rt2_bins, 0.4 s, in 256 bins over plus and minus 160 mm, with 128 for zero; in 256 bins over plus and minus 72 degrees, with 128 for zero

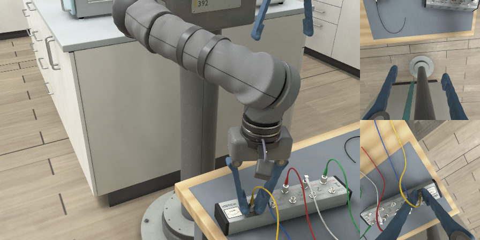R 705 -271 55, 0 0 -100, -40 -92 0, 10. L 416 2 262, 0 0 -100, -24 -97 0, 124. Camera 1103 -607 546, -77 37 -52, 43 90 -1

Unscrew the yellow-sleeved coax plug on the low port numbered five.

0 128 128 128 128 128 202 254 128 128 128 128 128 128 0
